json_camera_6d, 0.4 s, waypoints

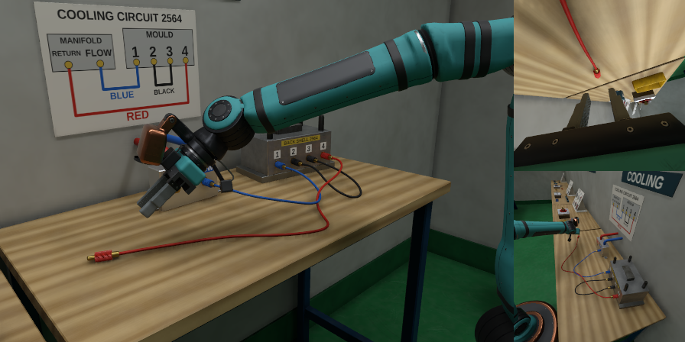R -209 66 781, -70 71 -8, 37 26 -89, 34. Camera 383, -2 -96 -29
{"arm": {"position": [-0.209, 0.066, 0.781], "rotation": [0.612, 0.654, 0.445, 0.369, 0.261, -0.892], "gripper": 0.034}}

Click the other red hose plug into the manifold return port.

{"arm": {"position": [-0.281, 0.155, 0.780], "rotation": [0.623, 0.673, 0.400, 0.298, 0.268, -0.916], "gripper": 0.034}}
